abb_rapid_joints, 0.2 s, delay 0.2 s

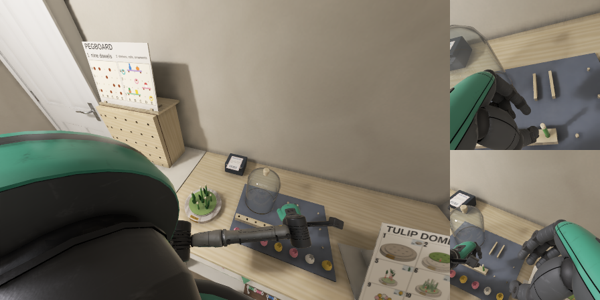R joints 54 65 -34 118 -87 74 -151, 421 -161 479, -18 38 -91, 91 42 -1, 30, tips 15 24 125, 21 69 126, 4 70 125, -12 70 122, -28 72 109. L joints 12 13 -45 99 -19 -78 94, 459 42 129, 22 -25 -94, -77 -64 -1, 8, tips 15 -30 125, 16 -63 125, 6 -44 74, -10 -40 66, -22 -40 59. Torso joints 424. Base. Head 42 38. Camera 67 57 716, 58 53 -62, 67 -74 0
T_ROB_R: MoveAbsJ [53.6,64.9,-33.7,118.1,-86.8,73.6,-150.7], vmax, fine, tool0;
T_ROB_R: g_MoveTo 30.2;
T_ROB_R: Set_thumb [15.0,24.1,124.5];
T_ROB_R: Set_index [21.0,69.1,125.6];
T_ROB_R: Set_middle [4.0,69.5,125.1];
T_ROB_R: Set_ring [-12.4,70.1,121.7];
T_ROB_R: Set_little [-27.7,71.8,109.3];
T_ROB_L: MoveAbsJ [12.0,12.8,-44.7,98.6,-19.4,-78.0,93.6], vmax, fine, tool0;
T_ROB_L: g_MoveTo 8.3;
T_ROB_L: Set_thumb [14.9,-30.2,124.8];
T_ROB_L: Set_index [15.8,-63.2,125.5];
T_ROB_L: Set_middle [6.1,-43.7,74.4];
T_ROB_L: Set_ring [-9.9,-40.4,66.0];
T_ROB_L: Set_little [-21.6,-39.6,59.2];
Set_torso [424.4];
Set_base [0.0,0.0,0.0];
Set_head [42.0,38.1];

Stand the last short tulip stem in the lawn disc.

T_ROB_R: MoveAbsJ [53.7,64.8,-33.7,118.0,-86.8,73.7,-150.7], vmax, fine, tool0;
T_ROB_R: g_MoveTo 30.0;
T_ROB_R: Set_thumb [15.1,24.0,124.5];
T_ROB_R: Set_index [21.0,69.4,125.8];
T_ROB_R: Set_middle [4.1,68.9,125.1];
T_ROB_R: Set_little [-27.6,71.6,109.3];
T_ROB_L: MoveAbsJ [12.0,12.4,-44.7,97.1,-19.7,-76.7,94.2], vmax, fine, tool0;
T_ROB_L: Set_thumb [15.0,-30.3,124.9];
T_ROB_L: Set_index [15.7,-63.4,125.5];
T_ROB_L: Set_middle [6.0,-43.7,74.4];
T_ROB_L: Set_ring [-10.0,-40.5,65.3];
T_ROB_L: Set_little [-21.7,-39.7,58.8];
Set_base [-0.1,-0.2,0.0];
